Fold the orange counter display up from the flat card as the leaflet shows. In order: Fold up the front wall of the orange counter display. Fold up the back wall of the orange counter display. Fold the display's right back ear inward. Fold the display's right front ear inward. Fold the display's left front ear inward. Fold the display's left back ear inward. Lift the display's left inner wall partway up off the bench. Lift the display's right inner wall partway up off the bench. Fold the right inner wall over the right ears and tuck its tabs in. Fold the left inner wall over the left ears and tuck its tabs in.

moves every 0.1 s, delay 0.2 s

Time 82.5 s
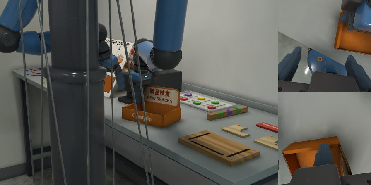C514 R498605621491599503558503581000e521543541 L472585607520594528581500441094e390531553

R505484492500500498500
R509480483501500496500
R513476476501500496500
R517472471500500496540
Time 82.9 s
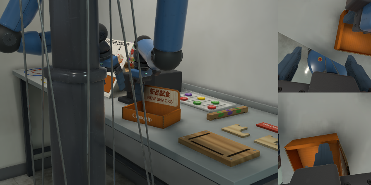C514 R499599619493600503558502581000e522543538 L472585608520594528581500441094e390531553

R521471468499500496540
R523472465499501497540
R524475465500503497540
R523479466500504497540
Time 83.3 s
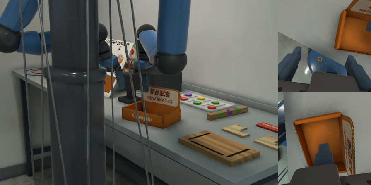C514 R507587605499600503559498581000e525545525 L472585607520594528581500441094e390531553

R521484471500505498540
R517489478501506498540
R509494488500504498540
R502499496500501499540
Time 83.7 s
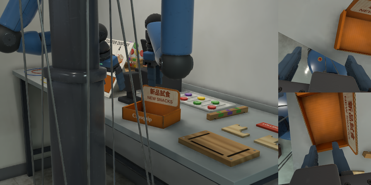C514 R517578592502600504564495577046e527545513 L472585607520594528581500441094e390531553

R500501500500500500500
hold
hold
hold
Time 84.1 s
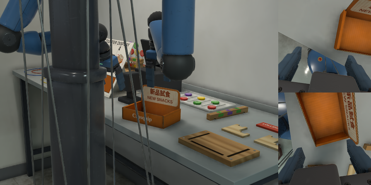C514 R518577590503600505566494575094e527545512 L472585607520594528581500441094e390531553

hold
hold
hold
hold
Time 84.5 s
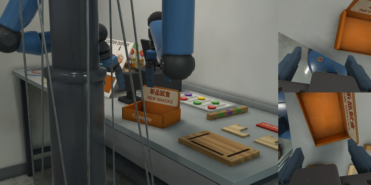C514 R518577589503600505566494575094e527545512 L472585607520594528581500441094e390531553

hold
hold
hold
hold
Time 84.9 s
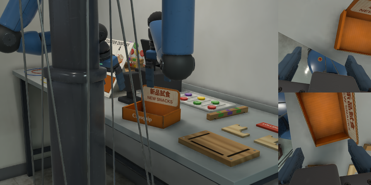C514 R518577590503600505566494575094e527545512 L472585607520594528581500441094e390531553

hold
hold
hold
hold
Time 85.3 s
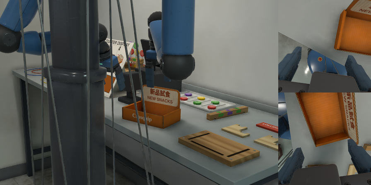C514 R518577590503600505566494575094e527545512 L472585607520594528581500441094e390531553

done
